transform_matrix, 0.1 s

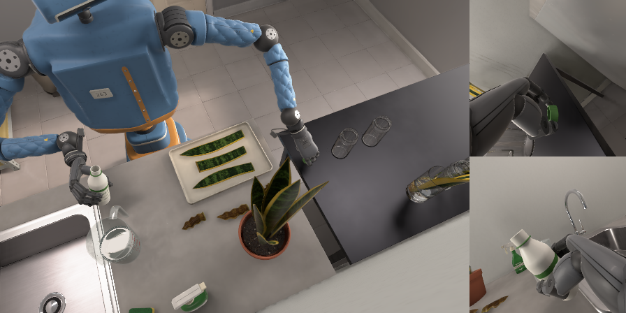R 456 -101 269, 62 71 -33, 78 -53 33, 37, tips 16 17 123, 26 69 125, 6 73 125, -15 76 121. L 434 655 37, 5 35 -94, -98 -14 -10, 15, tips 15 -23 124, 25 -65 125, 6 -45 64, -13 -42 57. Camera 893 224 1134, -45 11 -89, 27 96 -1
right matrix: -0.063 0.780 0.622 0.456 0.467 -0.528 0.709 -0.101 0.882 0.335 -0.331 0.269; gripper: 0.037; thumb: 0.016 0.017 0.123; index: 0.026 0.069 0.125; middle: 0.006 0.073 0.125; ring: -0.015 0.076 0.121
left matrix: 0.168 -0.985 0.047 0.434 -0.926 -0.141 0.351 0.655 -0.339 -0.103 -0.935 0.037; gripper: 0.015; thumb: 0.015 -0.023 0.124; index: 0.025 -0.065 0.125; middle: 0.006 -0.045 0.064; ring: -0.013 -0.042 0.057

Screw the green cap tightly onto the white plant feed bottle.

right matrix: -0.063 0.780 0.622 0.456 0.469 -0.527 0.709 -0.101 0.881 0.337 -0.333 0.270; gripper: 0.022; thumb: 0.019 0.048 0.115; index: 0.025 0.051 0.120; middle: 0.006 0.062 0.122; ring: -0.015 0.073 0.120
left matrix: 0.260 -0.965 0.029 0.415 -0.942 -0.247 0.229 0.649 -0.214 -0.087 -0.973 0.038; gripper: 0.000; thumb: 0.017 -0.027 0.123; index: 0.025 -0.061 0.124; middle: 0.006 -0.044 0.065
